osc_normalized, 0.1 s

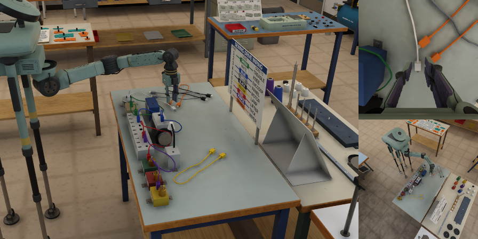R 875 -29 61, 2 -4 -100, 93 38 0, 31. Base. Camera 559 -2035 1060, 15 86 -49, 99 -17 1

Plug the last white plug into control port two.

[0.006, -0.004, -0.054, -0.006, -0.004, -0.001, 0.49, 0.000, 0.000, 0.000]
